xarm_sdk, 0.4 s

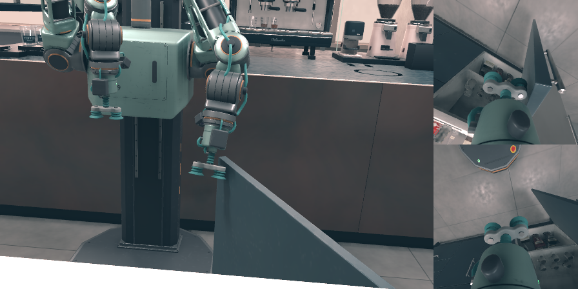R 459 15 926, 0 0 -100, 0 100 0, 40. L 597 273 850, 34 -12 -93, -21 96 -20, 40. Camera 1423 332 1180, -95 -5 -30, -7 100 5
right.set_servo_cartesian([458.5, 14.9, 925.9, 180.0, -0.1, -180.0])
right.set_gripper_position(850)
left.set_servo_cartesian([597.3, 272.8, 850.3, -167.7, 17.7, -163.9])
left.set_gripper_position(850)

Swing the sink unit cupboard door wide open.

right.set_servo_cartesian([458.6, 14.8, 925.9, 180.0, 0.0, -180.0])
left.set_servo_cartesian([551.7, 361.8, 846.1, -175.3, 16.6, -170.9])
